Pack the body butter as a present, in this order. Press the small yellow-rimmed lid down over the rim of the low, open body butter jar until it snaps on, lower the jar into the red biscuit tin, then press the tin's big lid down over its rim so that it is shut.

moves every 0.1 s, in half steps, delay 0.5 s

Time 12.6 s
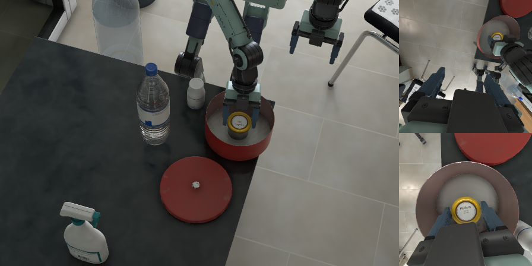C558 R538888500497596471401500511071e507803578 L580824513500600500405500530094e594757586

R500496500
R500478500
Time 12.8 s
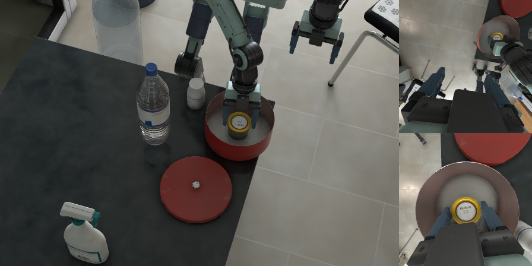C558 R538888500497596471401500511071e507803578 L580824513500600500405500530094e594757586

R500454500 L498502498
R500418502 L486510489496498501500
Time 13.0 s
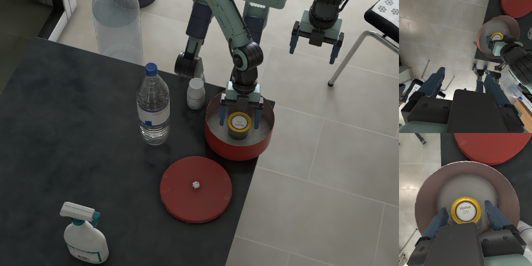C558 R538888500497596471401500511088e507803578 L580824513500600500405500530094e594757586

R492396508 L468520477491496504494
R460406530 L444536457482494506500
R424434555500500500503e422402538 L425548442476492507496
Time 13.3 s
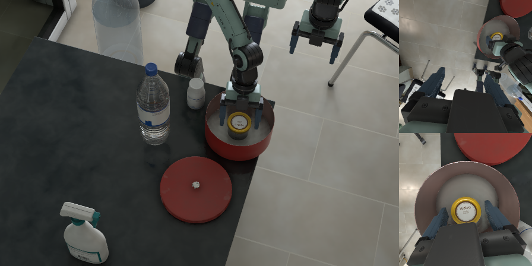C558 R538888500497596470401500511088e507803578 L580824513500600500405500530094e594757586

R395464575e401400548 L411558431470492508500
R385476585 L404562425468490507496
